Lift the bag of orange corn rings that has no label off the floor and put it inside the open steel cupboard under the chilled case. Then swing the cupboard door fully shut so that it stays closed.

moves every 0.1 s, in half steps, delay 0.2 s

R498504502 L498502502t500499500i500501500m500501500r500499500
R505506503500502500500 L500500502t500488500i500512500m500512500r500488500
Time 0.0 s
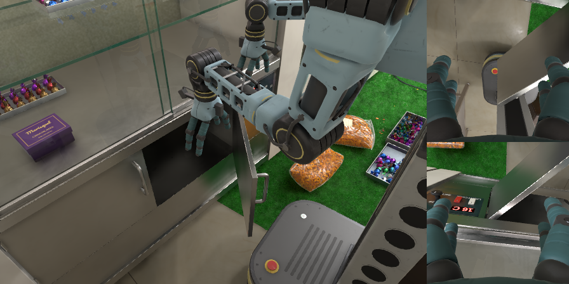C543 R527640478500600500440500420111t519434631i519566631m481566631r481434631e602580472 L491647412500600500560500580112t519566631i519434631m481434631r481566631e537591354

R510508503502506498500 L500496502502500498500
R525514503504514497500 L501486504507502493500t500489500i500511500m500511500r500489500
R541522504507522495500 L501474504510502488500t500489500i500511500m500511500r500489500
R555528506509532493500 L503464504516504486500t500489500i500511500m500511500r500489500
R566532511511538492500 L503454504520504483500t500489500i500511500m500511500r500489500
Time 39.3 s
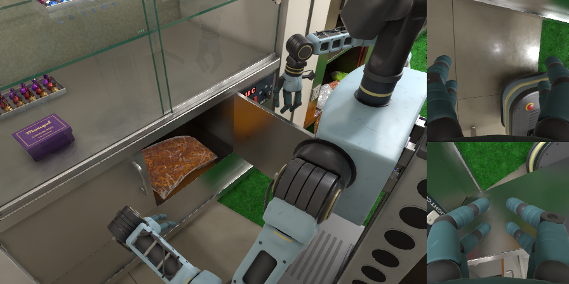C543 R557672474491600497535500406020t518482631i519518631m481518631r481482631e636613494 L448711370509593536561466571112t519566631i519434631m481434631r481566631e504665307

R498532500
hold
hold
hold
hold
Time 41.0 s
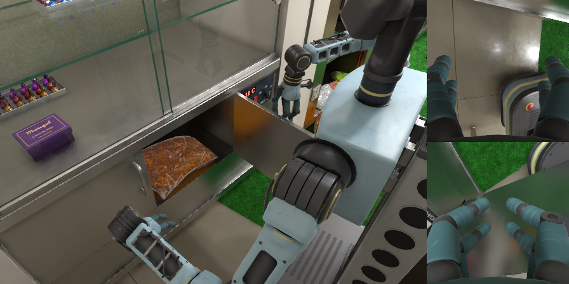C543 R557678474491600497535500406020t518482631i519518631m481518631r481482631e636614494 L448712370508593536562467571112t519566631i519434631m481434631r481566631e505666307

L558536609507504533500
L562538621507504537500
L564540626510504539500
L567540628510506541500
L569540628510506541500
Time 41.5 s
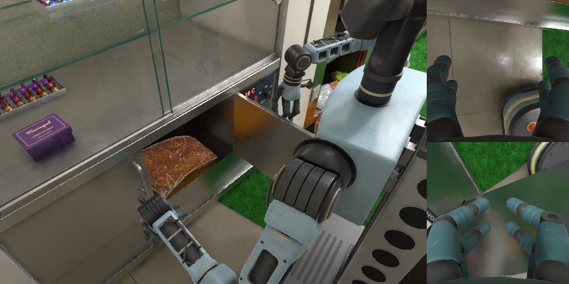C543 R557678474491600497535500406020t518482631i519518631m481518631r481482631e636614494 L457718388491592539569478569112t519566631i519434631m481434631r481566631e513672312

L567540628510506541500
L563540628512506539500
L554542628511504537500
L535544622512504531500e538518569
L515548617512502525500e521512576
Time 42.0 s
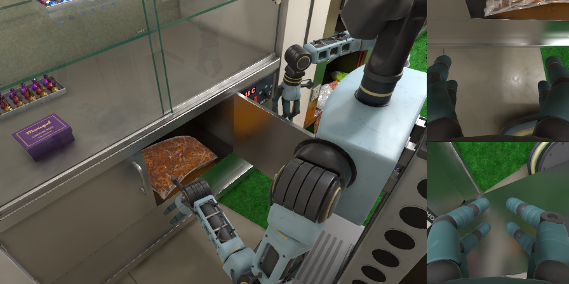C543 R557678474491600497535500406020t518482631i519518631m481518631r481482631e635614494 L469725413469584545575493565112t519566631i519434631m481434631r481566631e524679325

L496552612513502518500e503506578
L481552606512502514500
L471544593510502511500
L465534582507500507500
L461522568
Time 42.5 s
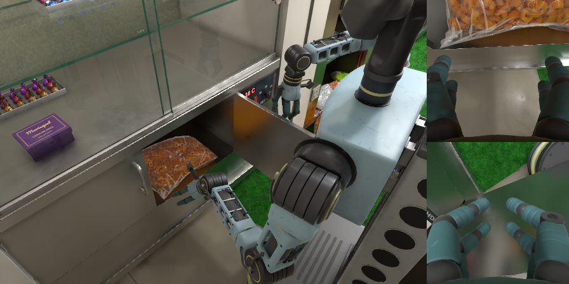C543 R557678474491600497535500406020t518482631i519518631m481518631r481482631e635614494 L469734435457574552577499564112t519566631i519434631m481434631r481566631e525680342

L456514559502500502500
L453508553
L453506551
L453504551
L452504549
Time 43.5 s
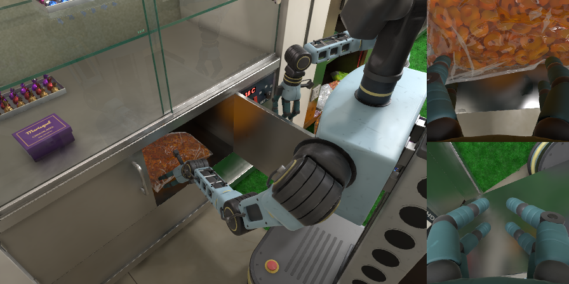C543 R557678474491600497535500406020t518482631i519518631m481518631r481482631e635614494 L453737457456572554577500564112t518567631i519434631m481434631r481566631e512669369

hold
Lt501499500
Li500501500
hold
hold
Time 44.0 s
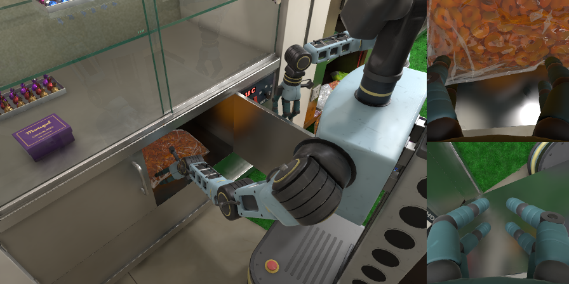C543 R557678474491600497535500406020t518482631i519518631m481518631r481482631e635614494 L450737460456572554577500564112t519566631i519433631m481434631r481566631e510666372

hold
L505502493t500500501
L514496482
L531486461498500498500e527554417
L546478443e538560396
L558470427497500496500e546560382
L565466418497500496500e550552380
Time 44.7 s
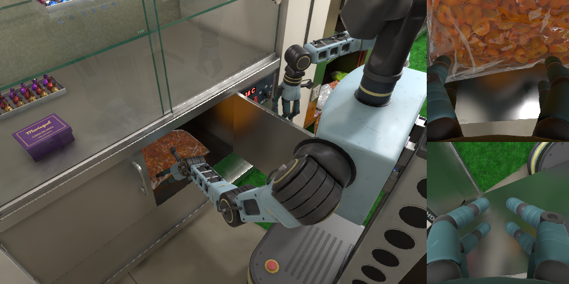C543 R557678474491600497535500406020t518482631i519518631m481518631r481482631e635614494 L453735456456572553577500564112t519566631i519434631m481434631r481566631e513672363

L564466410495500497500e548542380
L559466403493500497500
L547468390491500495500
L535468378491500491500
L524470369488500490500
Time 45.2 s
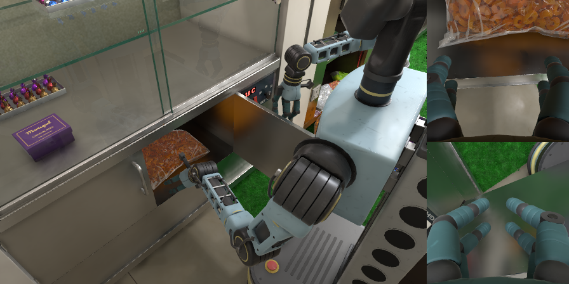C543 R557678474491600497535500406020t518482631i519518631m481518631r481482631e635614494 L464728439457574551577500564112t519566632i519434631m481434631r481566631e522680342

L513472367488500490500e508486374
L493474368489500492500e495476380
L474476370489500492500e484468385
L450476376489500493500e473460395
L434476378491500493500
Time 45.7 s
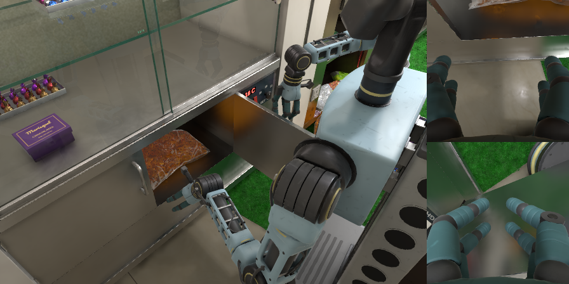C543 R557678474491600497535500406020t518482631i519518631m481518631r481482631e635614494 L468722413462580546577499564112t519566632i519434631m481434631r481566631e523678320

L423478382491500493500
L418478380491500493500
L419478384491500495500
L424478392491500495500
L437482412
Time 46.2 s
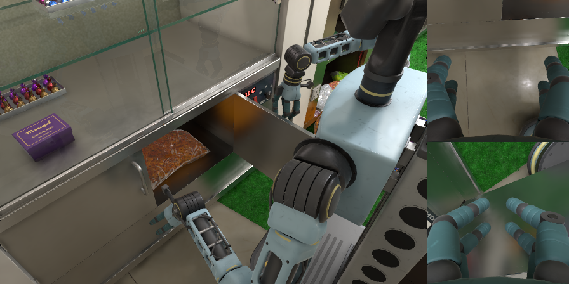C543 R557678474491600497535500406020t518482631i519518631m481518631r481482631e635614494 L455717389466584542577499564112t519566632i519434631m481434631r481566631e516669303

L452488434495500497500
L470494462
hold
L493500495
hold
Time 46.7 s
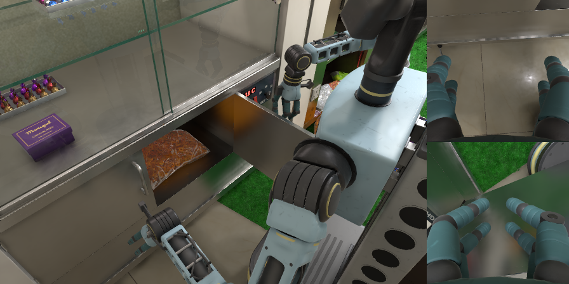C543 R557678474491600497535500406020t518482631i519518631m481518631r481482631e636614494 L445714374468586539577499564112t519566632i519434631m481434631r481566631e513663297

hold
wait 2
R496504499
R491504495498502500500
R484504486
R477504479498504500500
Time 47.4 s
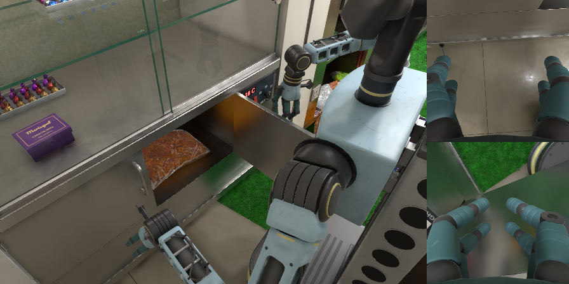C543 R556678473491600497534500406020t518482631i519518631m481518631r481482631e635614494 L445714373468586539577500564112t519566632i519434631m481434631r481566631e513663297

R470504474498506502500
R466504471498510502500e450494519
R463504465499518504500e450490519
R460506461499526506500e446494516
R456506460497532510500
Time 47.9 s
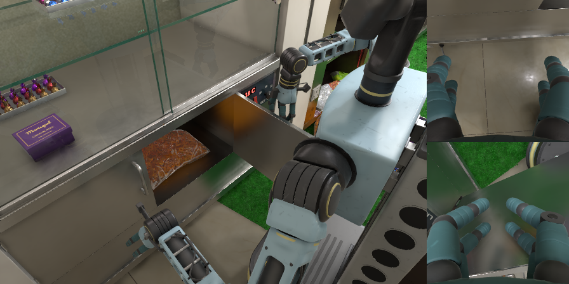C543 R551678468489599497529500404020t518482631i519518631m481518631r481482631e628614497 L445714373468586539577500564112t519566632i519434631m481434631r481566631e513663297

R454508460498538512500
R450508461498540512500
R448508463498540512500
R447508467498538512500
R447508471500536512500
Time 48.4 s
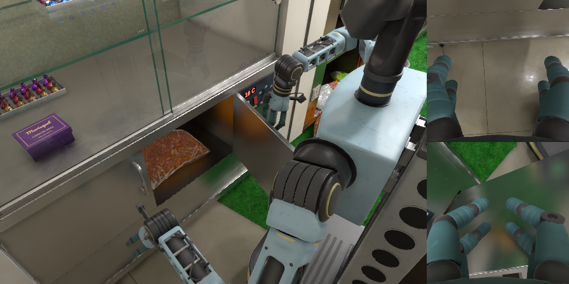C543 R542679460482598499505500400020t518482631i519518631m481518631r481482631e617615499 L445714373468586539577500564112t519566632i519434631m481434631r481566631e513663297

R448508473500532512500
R446506475500528512500
R445506480500526512500
R443506484502524512500e427498496
R443508486502524512500e426500492 Le500492488
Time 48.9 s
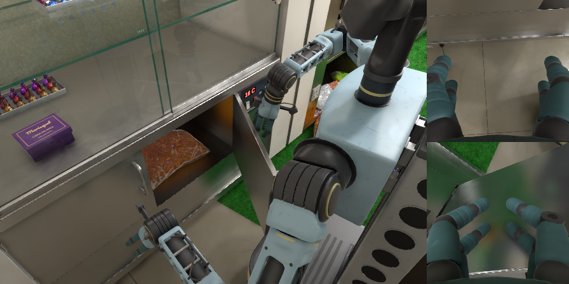C543 R531680454475597504483500401020t518482631i519518631m481518631r481482631e605616500 L445714373468586539577500564112t519566632i519434631m481434631r481566631e513663297

R444508488504524512500
R442508492504524512500
R443508494504524512500
R441506498504524512500
R441506500504524512500
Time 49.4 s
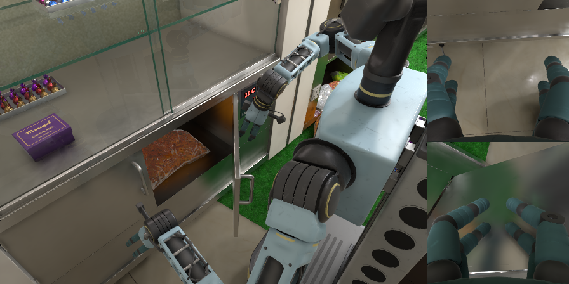C543 R520681452469594511467501405020t518482631i519518631m481518631r481482631e593617499 L445714373468586539577500564112t519566632i519434631m481434631r481566631e512662296

R440506504504524512500
R440508506504524512500
R443508510504522512500
R445508512505522509500
R447506514505522509500
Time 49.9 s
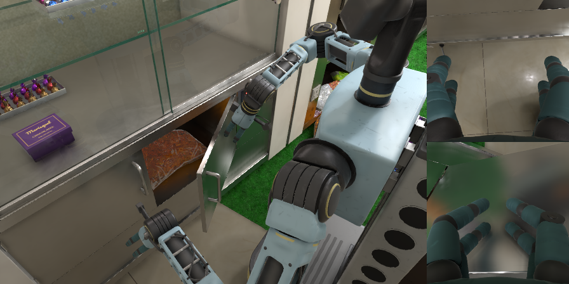C543 R508682453465592519452500412020t518482631i519518631m481518631r481482631e583620495 L444714373468586539577500564112t519566632i519434631m481434631r481566631e512662296

R450506515505520509500
R454506517505520507500
R458508518505518507500
R462506517505516507500
R464506517505516507500
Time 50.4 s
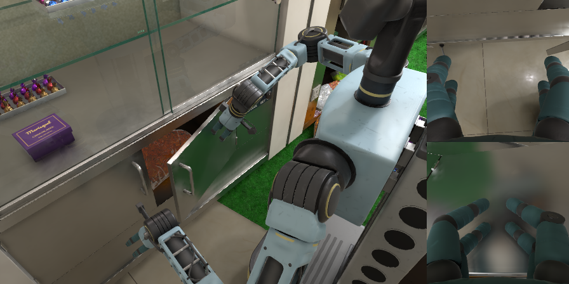C543 R498682455463589527441500419020t518482631i519518631m481518631r481482631e575621492 L444714373468586539577500564112t519566632i519434631m481434631r481566631e512662296

R468506517503514506500
R470506518503514506500
R472506518503512504500
R474504518503512504500
R476504518505510503500e473494484
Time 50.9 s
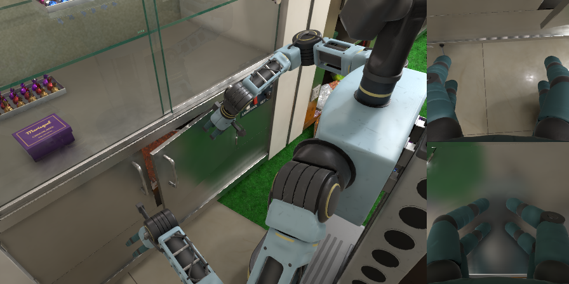C543 R492683459463587533433500426020t518482631i519518631m481518631r481482631e571623489 L444714373468586539577500564112t519566632i519434631m481434631r481566631e512662296

R478504517505510503500e476490485
R482504515503508504500e480496487
R487504510e482494488
R493506507e489500492
hold
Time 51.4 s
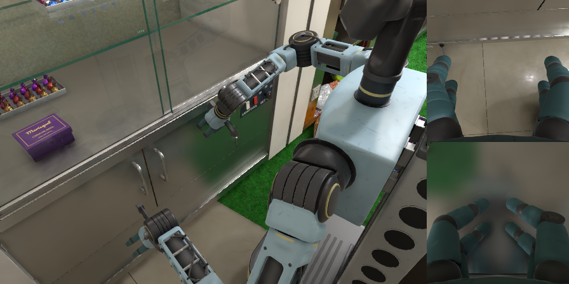C543 R488683461464585538428500430020t518482631i519518631m481518631r481482631e568622487 L444714373468586539577500564112t519566632i519434631m481434631r481566631e512662296

hold
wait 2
R500504502
R507504495498500498500t500494500i500506500m500507500r500494501
R520506481493500495500t500482500i500518500m500522500r500479500
R535508465488500488500t500471500i500529500m500534499r500467500
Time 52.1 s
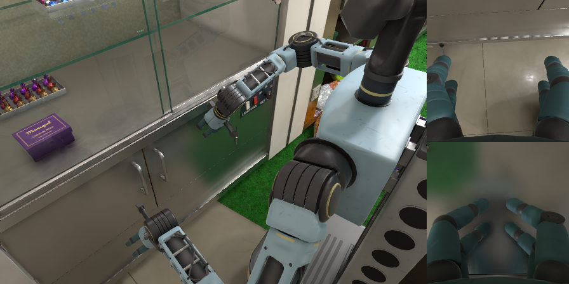C543 R488683461463585538428500431021t518481631i519519631m481518631r481481631e568622487 L444714373468586539577500564112t519566632i519434631m481434631r481566631e512662296

R548510453481500480500t500464500i500537500m500538499r500462499
R555512446474500473500t500470500i500535499m500533499r500467499
R555514444470500472500t500480500i500524499
R553514446470500472500t500489499
R542512458475500477500
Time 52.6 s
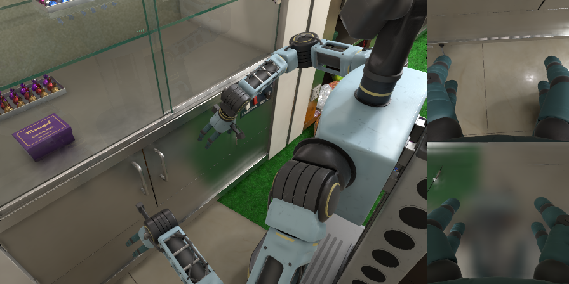C543 R497685452474593527428500431106t518439632i519561632m481563631r481438631e569624488 L444714373468586539577500564112t519566632i519434631m481434631r481566631e512662296

R530510469481500482500m500501500
R518508483488500488500
hold
hold
hold
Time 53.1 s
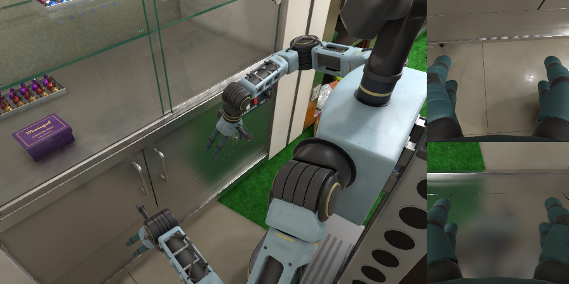C543 R503686445485598515428500431111t518434631i519566631m481566631r481434631e570626488 L445714373468586539577500564112t519566632i519434631m481434631r481566631e512662296

hold
hold
hold
hold
hold
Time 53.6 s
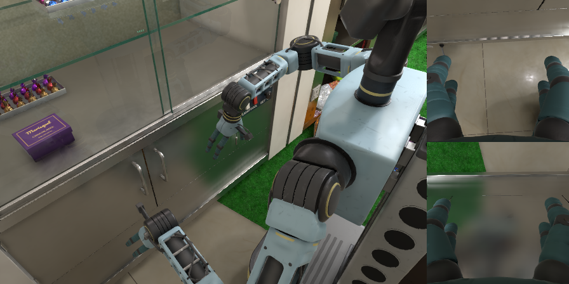C543 R503686445486598515428500431111t518434631i519566631m481566631r481434631e570626488 L445714373468586539577500564112t519566632i519434631m481434631r481566631e512662296

hold
hold
hold
hold
hold
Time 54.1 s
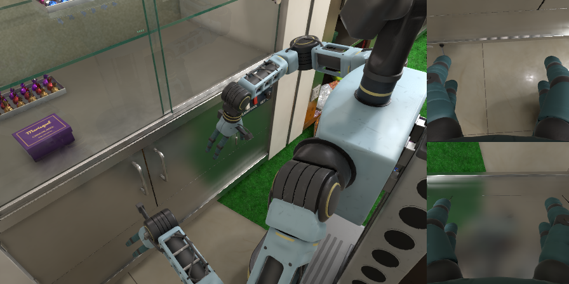C543 R503686445486598515428500431111t518434631i519566631m481566631r481434631e570626488 L445714373468586539577500564112t519566632i519434631m481434631r481566631e512662296

done
